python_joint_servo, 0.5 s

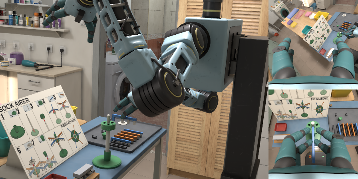R joints 2 -2 -67 117 -40 -97 144, 354 56 227, 71 -1 -71, -1 -100 0, 14, tips 19 -15 131, 19 15 131, -19 9 130, -19 -9 129. L joints -21 64 74 123 112 -91 55, 367 380 563, 68 -47 -56, -71 -62 -33, 112, tips 19 66 131, 19 -66 131, -19 -66 131, -19 66 131. Torso joints 862. Base. Camera -215 1207 614, 40 -89 -22, -91 -42 5
right.servo_j([0.031, -0.029, -1.169, 2.048, -0.703, -1.688, 2.518])
right.gripper.move(0.014)
right.move_thumb(0.019, -0.015, 0.131)
right.move_index(0.019, 0.015, 0.131)
right.move_middle(-0.019, 0.009, 0.130)
right.move_ring(-0.019, -0.009, 0.129)
left.servo_j([-0.360, 1.113, 1.297, 2.152, 1.946, -1.597, 0.952])
left.gripper.move(0.112)
left.move_thumb(0.019, 0.066, 0.131)
left.move_index(0.019, -0.066, 0.131)
left.move_middle(-0.019, -0.066, 0.131)
left.move_ring(-0.019, 0.066, 0.131)
torso.move(0.862)
base.move(0.000, 0.000, 0.000)

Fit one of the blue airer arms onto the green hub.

right.servo_j([0.022, -0.001, -1.163, 2.037, -0.686, -1.637, 2.534])
right.move_index(0.019, 0.016, 0.131)
right.move_middle(-0.019, -0.003, 0.124)
right.move_ring(-0.019, 0.003, 0.124)
